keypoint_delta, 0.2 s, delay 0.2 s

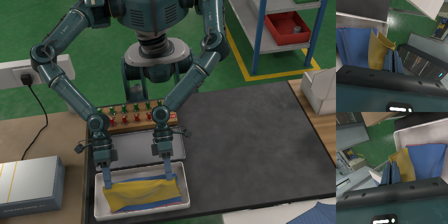R -270 973 623, 10 71 -70, -8 70 71, 2. L -67 972 647, 9 70 -71, 8 -71 -70, 3. Base. Camera 1097, -5 72 70, 100 7 0

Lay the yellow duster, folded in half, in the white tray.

R497511519497512509497505504 L498510518498512511499504505 B500500500
